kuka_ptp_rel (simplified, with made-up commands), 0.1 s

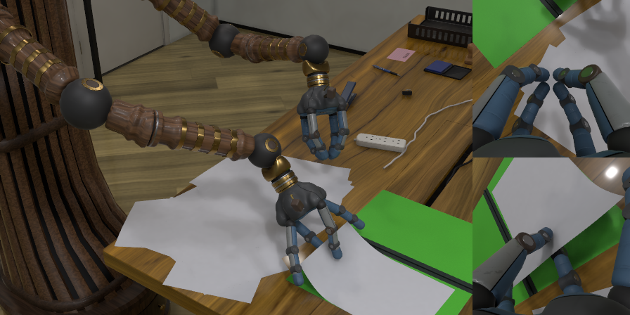R joints 10 72 -105 57 33 -51 -97, 979 -24 41, 70 -7 -71, -70 7 -71, 0, tips 0 -10 182, 126 0 172, 0 8 183, -126 0 172. L joints 54 46 -68 92 58 -74 111, 815 253 114, 42 -41 -81, -9 -90 41, 15, tips 0 17 179, 17 0 179, 0 -17 179, -18 0 179. Torso joints 326. Base. Camera 1471 -1064 998, -50 69 -52, 82 58 -2

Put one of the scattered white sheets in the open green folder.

R: PTP_REL {A1 0.75, A2 0.09, A3 -0.23, A4 0.62, A5 0.16, A6 1.07, A7 -1.09}
L: GRIP(14.7)
